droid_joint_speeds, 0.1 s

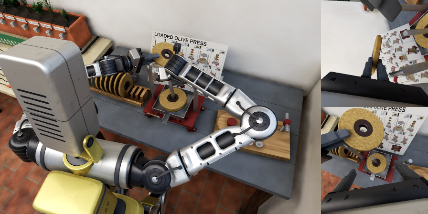R joints 125 56 -103 121 -90 69 46, 461 -170 342, 54 20 -82, 35 -94 0, 110. L joints 82 27 -75 106 38 -42 122, 541 -74 361, 67 -70 -26, 4 39 -92, 14. Torso joints 390. Base. Camera -142 -334 999, 55 22 -81, 25 -96 -9

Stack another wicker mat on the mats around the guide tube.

[0.00, 0.00, 0.00, 0.00, 0.00, 0.00, 0.00, 0.00, -1.20, -0.26, 0.37, 0.36, -1.61, -0.11, 0.82, 1.00, 0.000, 0.000, 0.000, 0.00]
